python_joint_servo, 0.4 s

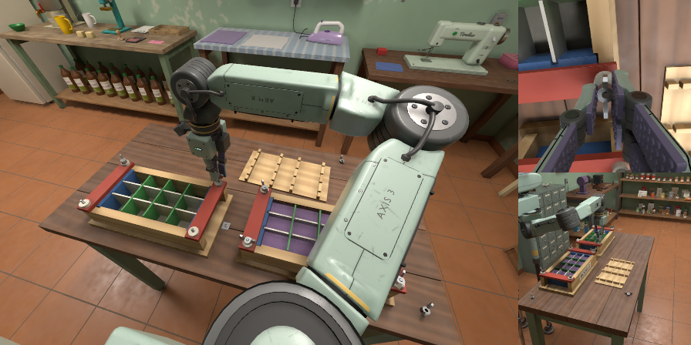R joints 28 110 -78 118 -67 90 7, 562 232 139, 0 1 -100, 100 -10 0, 12. Torso joints 620. Base. Camera 232 21 549, 65 18 -74, 27 -96 0
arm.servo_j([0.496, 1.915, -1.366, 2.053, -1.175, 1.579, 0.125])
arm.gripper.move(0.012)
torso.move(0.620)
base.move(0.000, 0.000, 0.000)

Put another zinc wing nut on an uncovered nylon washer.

arm.servo_j([0.494, 1.906, -1.383, 2.062, -1.191, 1.567, 0.128])
arm.gripper.move(0.007)
